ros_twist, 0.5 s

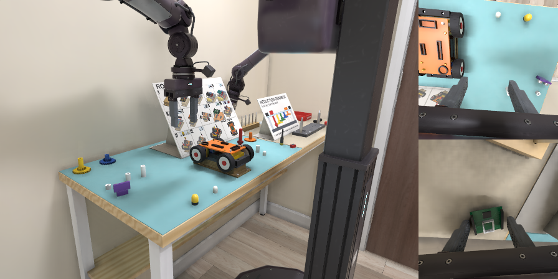R 579 -362 24, 18 25 -95, -37 91 18, 61. L 294 221 183, 0 0 -100, 0 100 0, 67. Base. Camera -263 778 364, 61 -74 -29, -77 -64 1

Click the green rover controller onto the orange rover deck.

right_twist: {linear: {x: 0.001, y: 0.000, z: -0.001}, angular: {x: -0.01, y: 0.00, z: 0.00}}
right_gripper: {position: 0.041}
left_twist: {linear: {x: 0.000, y: 0.000, z: 0.000}, angular: {x: 0.00, y: 0.00, z: 0.00}}
left_gripper: {position: 0.067}
cmd_vel: {linear: {x: 0.000, y: 0.000}, angular: {z: 0.000}}
